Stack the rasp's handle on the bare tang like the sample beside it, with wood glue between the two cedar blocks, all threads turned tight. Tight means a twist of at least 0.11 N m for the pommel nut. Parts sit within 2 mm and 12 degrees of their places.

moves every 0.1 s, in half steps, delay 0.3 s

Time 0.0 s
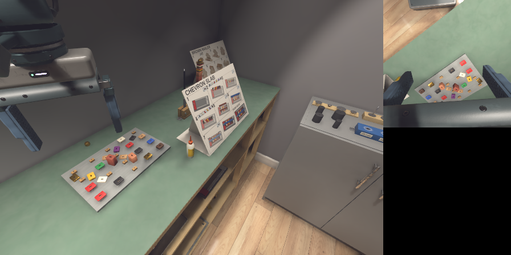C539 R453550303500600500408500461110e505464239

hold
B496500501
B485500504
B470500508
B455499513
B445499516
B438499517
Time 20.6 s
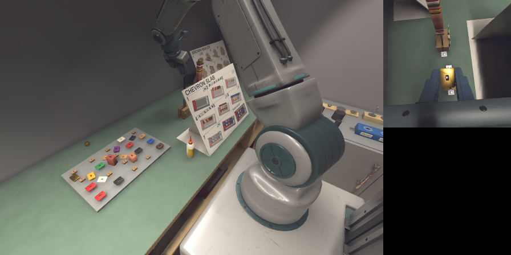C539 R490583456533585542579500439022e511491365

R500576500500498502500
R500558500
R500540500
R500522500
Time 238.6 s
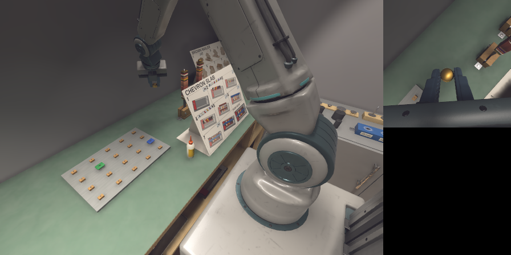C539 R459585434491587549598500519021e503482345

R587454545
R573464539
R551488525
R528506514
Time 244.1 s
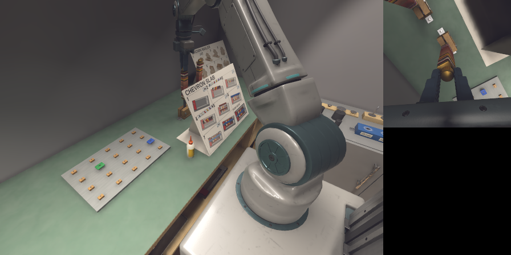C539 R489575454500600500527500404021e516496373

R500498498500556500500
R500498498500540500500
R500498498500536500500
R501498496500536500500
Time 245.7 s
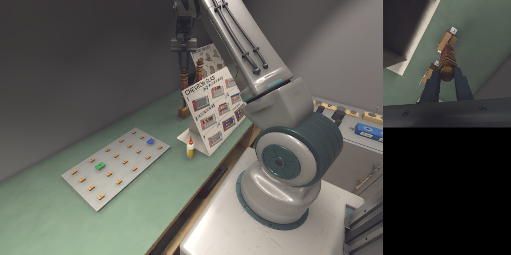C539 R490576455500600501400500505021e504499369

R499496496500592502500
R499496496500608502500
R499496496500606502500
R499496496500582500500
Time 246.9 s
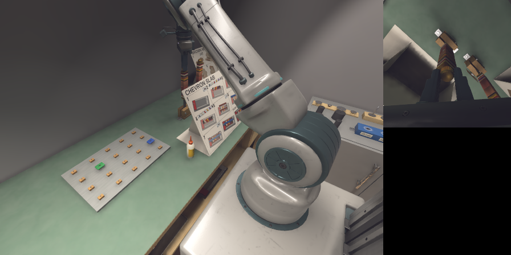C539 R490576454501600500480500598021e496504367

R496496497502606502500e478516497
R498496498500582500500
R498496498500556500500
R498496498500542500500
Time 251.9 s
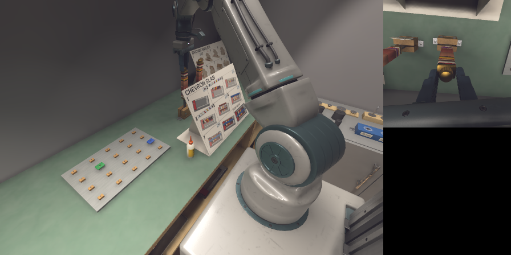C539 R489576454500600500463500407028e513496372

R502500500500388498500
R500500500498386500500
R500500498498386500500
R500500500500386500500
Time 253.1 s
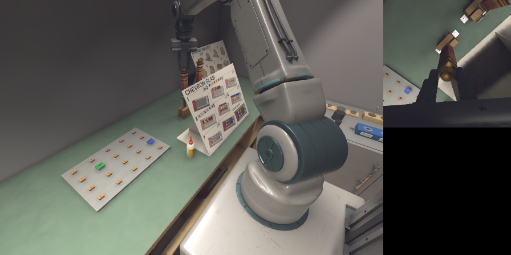C539 R489575454500600500597500523028e525496377

hold
hold
R500500500500500500490
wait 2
R500500500500546500500
R500500500500590500500
R500500500500612500500
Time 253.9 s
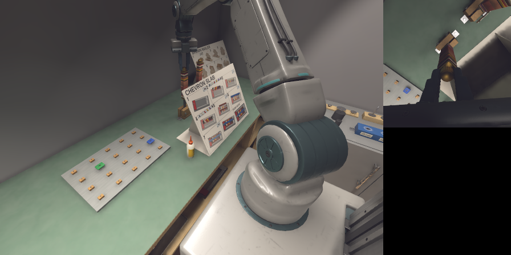C539 R490575454500600500597500524021e525496377

R500500498500612500500e471498488
R500500498502614500500
R500498498502608500500
R500498498500584500500
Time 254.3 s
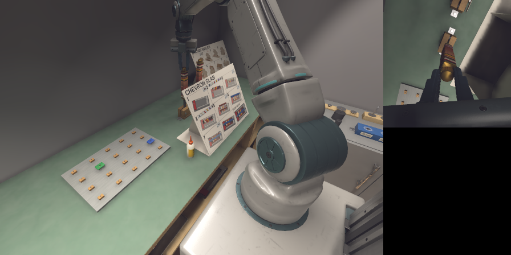C539 R489575454500600500597500475021e523496376

R500498498500556500500
R500498498500542500500
R500498498500538500500
R500498498500538500500
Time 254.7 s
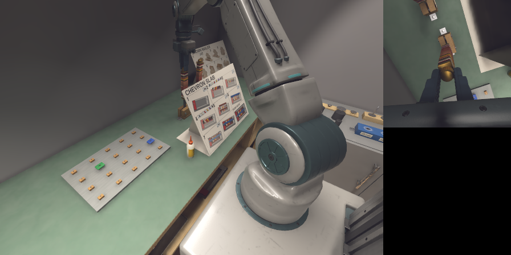C539 R489576454500600500552500414021e517495373

R500498498500542502500
R500498498500566502500
R500498498500594500500
R502498498500610500500
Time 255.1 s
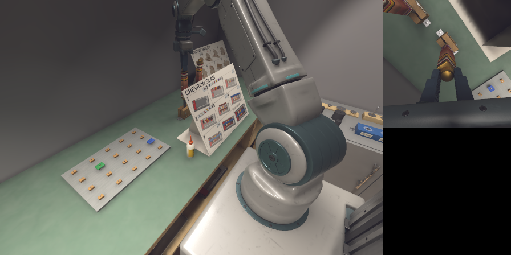C539 R489576454500600500530500405021e516496373

R500498498500612500500
R500498498500614500500e471508490
R501498496500608500500
R501498496500584500500
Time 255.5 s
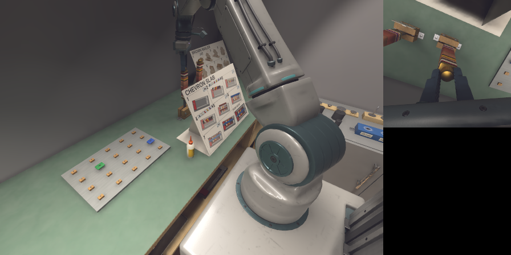C539 R489576454500600500462500407021e512496371

R501498496500556500500
R501498496500542500500
R501498496500538500500
R501498496500538500500
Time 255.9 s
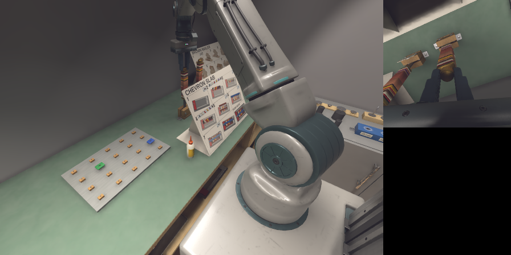C539 R489576455500600500413500451021e508498370

R501498496498542502500
R501498496498566502500
R501498496500594500500
R501496496500610500500
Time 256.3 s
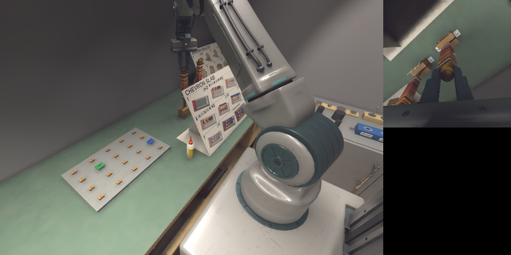C539 R489576455500600501403500476021e506498370

R499496496500612500500e471514492
R499496496500612502500
R499496496500614502500
R499496496500614502500
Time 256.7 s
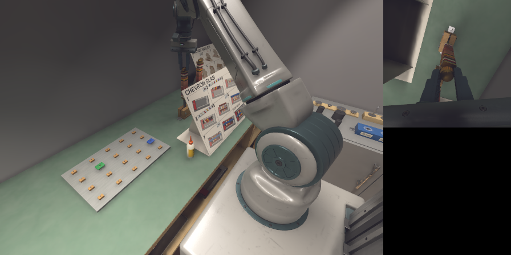C539 R490576455500600500405500531021e503500369

R498496498500614502500
R498496498500614500500
R498496498500614500500
R498496498502612500500e475518494
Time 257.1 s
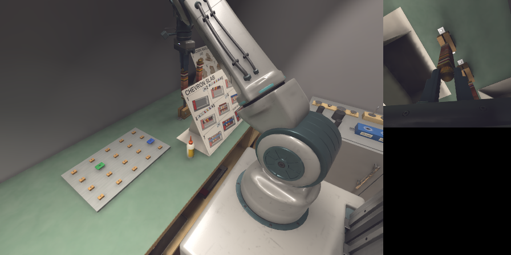C539 R490576454500600500465500594021e497503368

R498496498502612500500
R498496498502614500500
R498496498502614502500
R498496498502614502500
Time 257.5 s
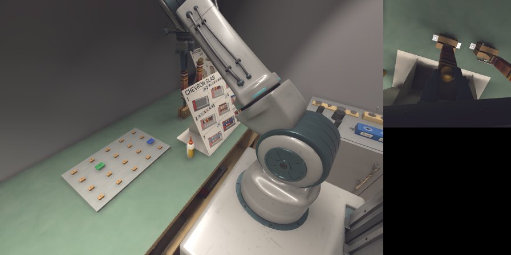C539 R490576454500600500543500590021e493507367

R498496498500606500500e480520497
R498496498500568500500
R498496498500528500500
hold
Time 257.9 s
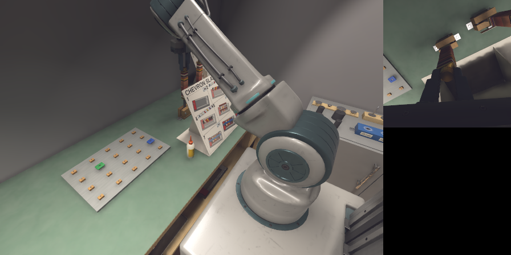C539 R490576454500600500595500532021e489510366

hold
R500500498500500500500
hold
hold
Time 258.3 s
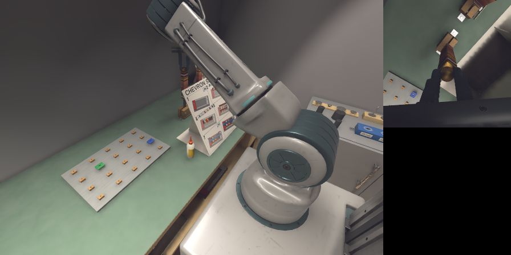C539 R490576454500600500599500511021e488511366

hold
R500500500500500500500
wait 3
R500500500500500500510
R500500500500500500507
hold
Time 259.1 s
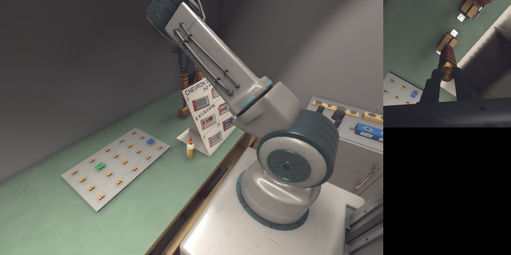C539 R490576454500600500599500510021e488511366

R500498498500470500500
R498498498500426500500
R498496500498396500500
R500498500498388500500
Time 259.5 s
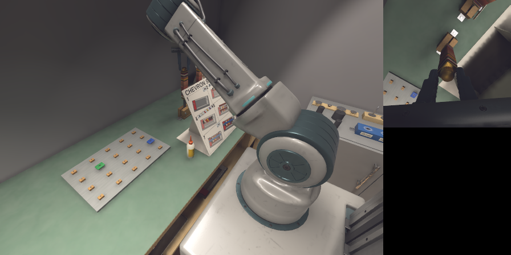C539 R490576454500600500599500517028e489511366

R502500500500386500500
R500500500500386500500e516484500
R500498500500386500500
R500500502500386498500
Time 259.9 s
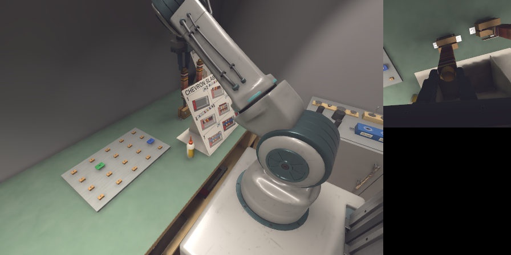C539 R489576454500600500560500580028e493507367

R502500500500388500500
R502500498500388500500
R500498500500386500500
R500500500500386498500e518490504
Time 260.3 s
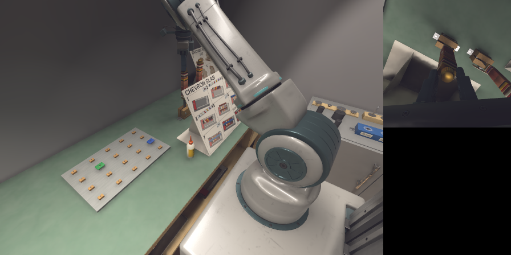C539 R489576454500600500494500600028e495504367

R500500500500386498500
R500502500498386498500
R500500500498386500500
R502498500500388500500
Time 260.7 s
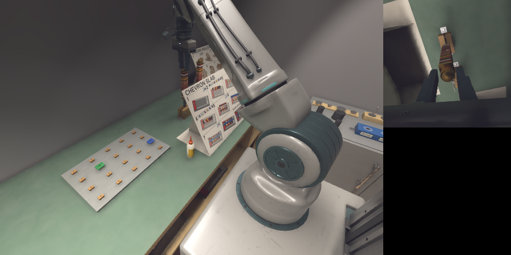C539 R489576454500600500424500565028e500501368

R500498498500388500500
R500500498500386498500
R500500500500386498500
R500500500498388500500e517494506
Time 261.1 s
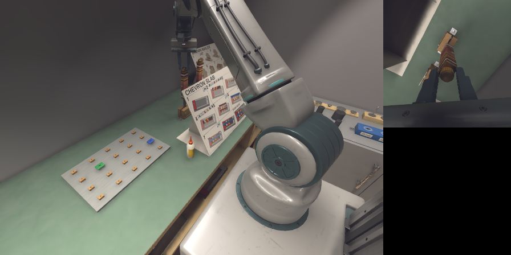C539 R489575454500600500402500481028e506498370

R500500500498388500500
R500502500500386500500
R500500500500386500500
R502498500500386500500
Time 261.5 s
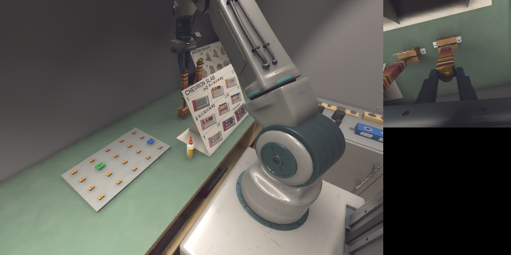C539 R490575454500600500437500423028e510497371

R500500500500386500500
R500502500500386500500
R500500500500388498500
R500500500500388498500
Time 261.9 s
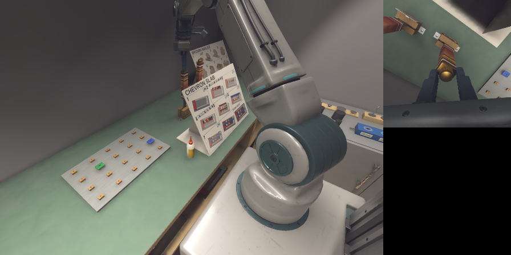C539 R489575454500600500512500401028e515496372

R500500500500386500500
R500500500500386500500
R500500500500388500500
R500500500500388500500e517502506
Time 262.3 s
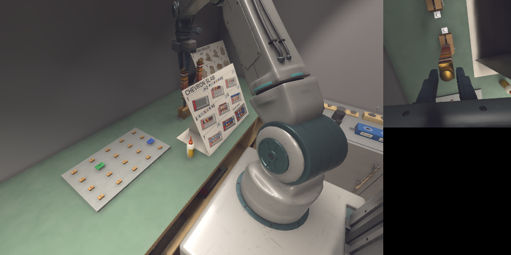C539 R489576454500600500585500448028e521495375

R500500500498414500500
R500500500500456500500
hold
R500500498500500500486
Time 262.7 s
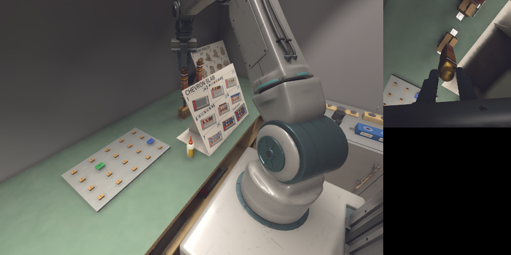C539 R490576454500600500599500513028e524495376

hold
hold
hold
hold
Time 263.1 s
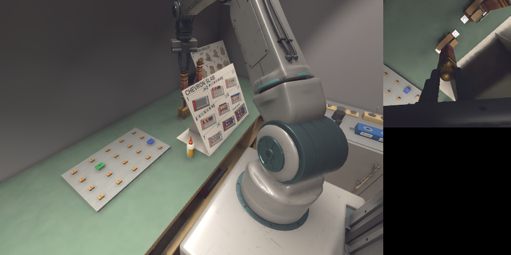C539 R490575454500600500597500523020e525495376

hold
R500500500500544500490
R500500500500588500500
R500500500500612500500
R500500500500614500500
R500500500500614500500
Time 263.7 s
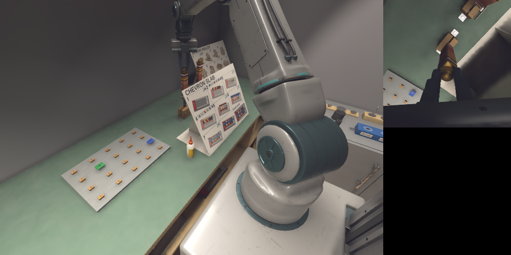C539 R489576454500600500600500494020e523495376

R500500500500608500500
R500498500500584500500
R502498498500558500500
R502498498502542500500
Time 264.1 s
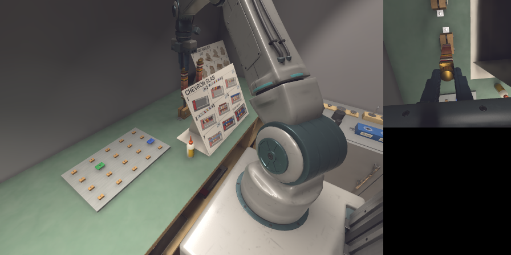C539 R489576454500600500567500425020e519496374

R502498498500538500500
R502498498500536500500
R502498498500542500500
R502498498500566500500
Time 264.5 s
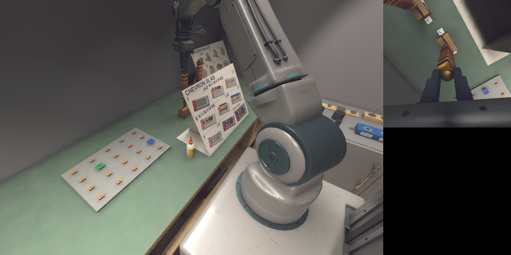C539 R489576454500600500539500408020e517495373

R502498498500594500500
R502498498500610500500e469506490
R502498498500614500500
R503498496500614500500
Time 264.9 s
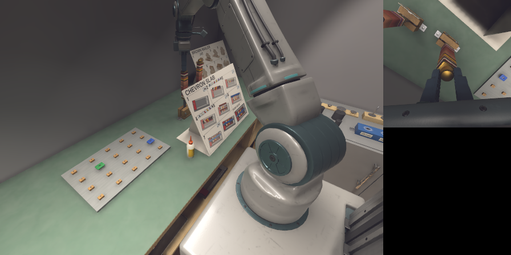C539 R489576454500600500491500400020e514496372

R503498496500614500500
R501498496500614500500
R501498496498614500500
R501498496498612502500
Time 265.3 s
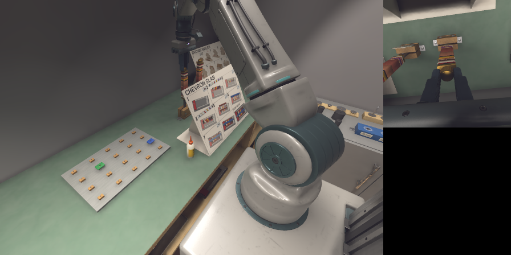C539 R489576455500600501429500429020e510497371

R501498496500612500500
R501498496500614500500
R501496496500614500500
R499496496500614502500e473514492
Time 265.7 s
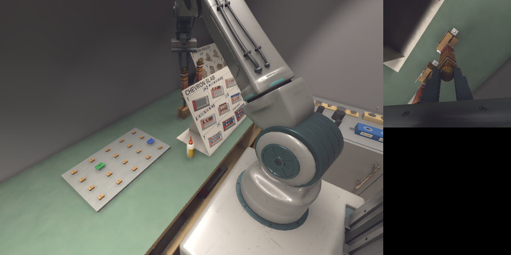C539 R490576455500600500400500501020e506499370

R499496496500614502500
R499496496500614500500
R498496498500612500500
R498496498500612502500
